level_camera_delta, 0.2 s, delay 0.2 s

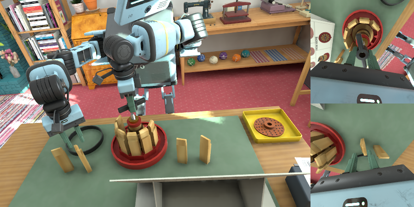R -327 474 455, 1 100 -1, -85 0 -53, 30. L -129 416 548, 1 100 0, -14 0 99, 31. Base. Camera 644, -7 60 79, 99 12 0

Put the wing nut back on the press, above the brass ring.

R495501496502497501500 L491499500500500500469 B500500500
